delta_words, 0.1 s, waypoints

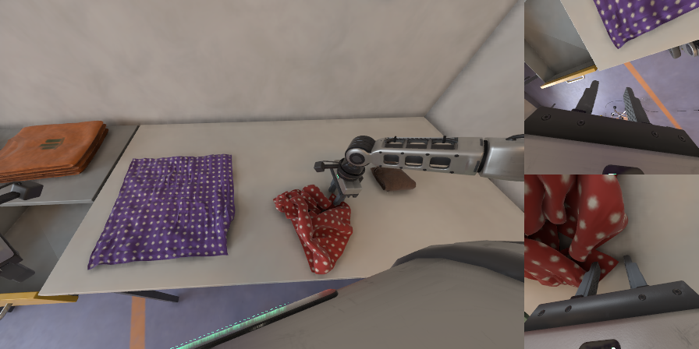R 248 526 327, 0 100 0, -5 0 100, 42. L -451 359 76, -28 95 -9, 81 18 -56, 45. Base. Head -17 52. Camera 1342, 0 78 62, 100 0 0

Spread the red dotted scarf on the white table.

R down 5 L right 0 B500500500 E502499
